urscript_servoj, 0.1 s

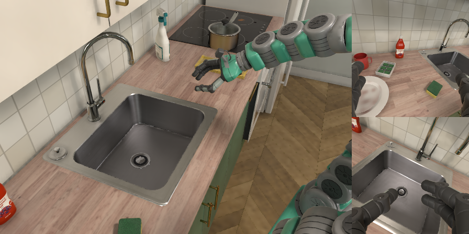R joints 13 -5 5 33 54 11 -13, 538 -150 1187, 72 42 -55, 64 -71 29, 33, tips 0 -27 145, 12 23 147, -12 23 147. L joints 95 -2 27 28 19 28 1, 221 508 1252, 94 -16 -29, -14 -99 9, 126, tips 0 75 145, 12 -74 147, -12 -74 147. Camera 30 541 1754, 51 -57 -64, -75 -66 0
servoj([0.2260, -0.0952, 0.0839, 0.5709, 0.9483, 0.1920, -0.2296]) # right
rq_move(188) # right
set_thumb([0.000, -0.027, 0.145]) # right
set_index([0.012, 0.023, 0.147]) # right
set_middle([-0.012, 0.023, 0.147]) # right
servoj([1.6577, -0.0396, 0.4780, 0.4900, 0.3253, 0.4948, 0.0120]) # left
rq_move(0) # left
set_thumb([0.000, 0.075, 0.145]) # left
set_index([0.012, -0.074, 0.147]) # left
set_middle([-0.012, -0.074, 0.147]) # left

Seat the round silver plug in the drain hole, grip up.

servoj([0.0576, -0.0588, 0.0179, 0.5493, 1.0050, 0.1639, -0.1333]) # right
rq_move(185) # right
set_thumb([0.000, -0.026, 0.146]) # right
set_index([0.012, 0.025, 0.147]) # right
set_middle([-0.012, 0.025, 0.147]) # right
